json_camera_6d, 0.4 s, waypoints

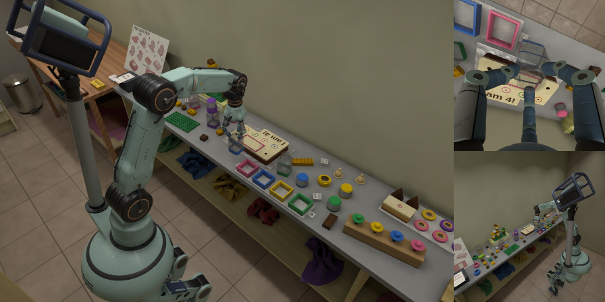R 39 -77 1314, 5 74 67, -58 -53 62, 35, tips 0 -23 146, 24 14 146, -23 13 146. Base. Camera 1001, -5 -74 -67
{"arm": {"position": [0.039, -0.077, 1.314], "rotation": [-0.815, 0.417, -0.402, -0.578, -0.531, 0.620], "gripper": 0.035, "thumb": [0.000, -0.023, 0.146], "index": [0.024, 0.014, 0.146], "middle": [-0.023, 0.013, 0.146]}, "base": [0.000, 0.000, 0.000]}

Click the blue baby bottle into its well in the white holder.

{"arm": {"position": [0.104, -0.030, 1.258], "rotation": [-0.843, 0.389, -0.372, -0.537, -0.550, 0.640], "gripper": 0.020, "thumb": [0.000, -0.014, 0.143], "index": [0.013, 0.007, 0.142], "middle": [-0.013, 0.007, 0.142]}, "base": [0.000, 0.000, 0.000]}
